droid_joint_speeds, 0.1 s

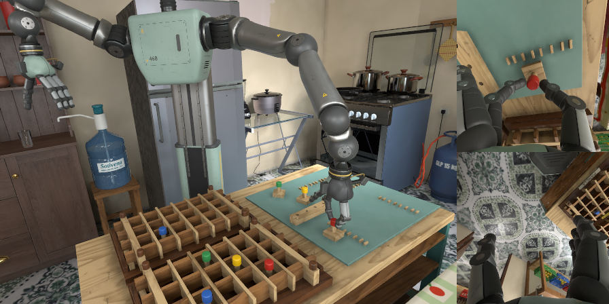R joints 133 45 -128 115 -74 24 63, 485 -268 442, 0 0 -100, 0 100 0, 126, tips 0 -75 145, 23 74 147, 0 74 147, -23 74 147. L joints 69 59 -119 50 -49 20 -64, 440 624 67, -7 -3 -100, 91 42 -7, 22, tips 0 20 145, 23 -100 132, 0 -19 146, -23 -102 129. Torso joints 926. Base. Camera 1210 512 542, -92 -24 -32, -23 97 -6

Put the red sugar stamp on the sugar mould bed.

[0.00, 0.00, 0.00, 0.00, 0.00, 0.00, 0.00, 0.00, 0.000, 0.000, 0.000, 0.000, 0.000, 0.000, 0.000, 0.000, 0.000, 0.000, 0.000, 0.000, 0.00, 0.00, 0.00, 0.00, 0.00, 0.00, 0.00, 0.97, 0.000, -0.018, 0.000, 0.000, 0.000, 0.000, 0.000, 0.014, 0.000, 0.000, 0.000, 0.000, 0.000, 0.000, 0.000, 0.00]
